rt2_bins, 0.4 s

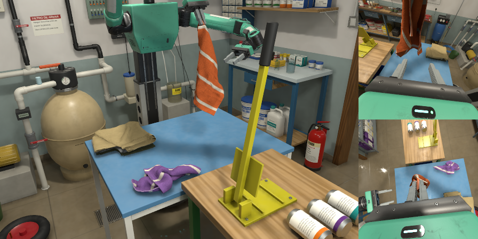R 749 -40 1451, 52 2 -85, 3 -100 0, 7. L 708 158 1238, 9 -91 -41, -100 -8 -3, 60. Base. Camera 1905 -784 1586, -81 42 -41, 48 88 -5

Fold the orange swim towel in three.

0 128 128 128 128 128 128 245 135 125 122 111 130 128 117 128 128 128
